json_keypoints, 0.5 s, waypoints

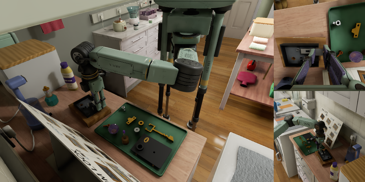R 634 -300 74, -2 0 -100, 39 92 0, 23. Base. Camera 1054 85 549, -72 -33 -61, -38 93 -6
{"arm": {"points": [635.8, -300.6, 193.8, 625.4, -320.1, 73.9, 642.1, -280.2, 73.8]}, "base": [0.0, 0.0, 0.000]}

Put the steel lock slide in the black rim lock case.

{"arm": {"points": [635.8, -300.5, 181.8, 626.9, -316.4, 61.9, 640.6, -283.8, 61.8]}, "base": [0.0, -0.3, 0.000]}
